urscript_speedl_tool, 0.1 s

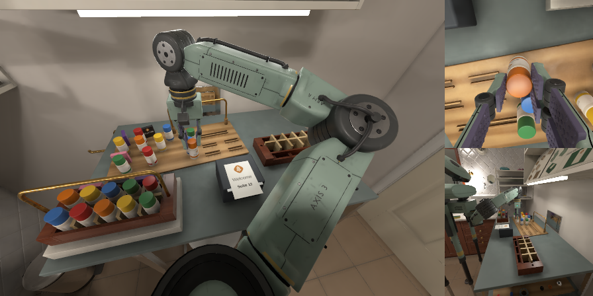R -98 308 365, -1 100 1, -99 -1 -11, 28. Base. Head -8 43. Camera 419, 0 68 73, 100 0 0

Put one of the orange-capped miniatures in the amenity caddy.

speedl(in_tool([-0.015, -0.228, -0.037, 0.02, 0.01, 0.40]), a=5)
rq_move(206)
set_base([0.000, 0.000, 0.00])
set_head([0.00, 0.00])
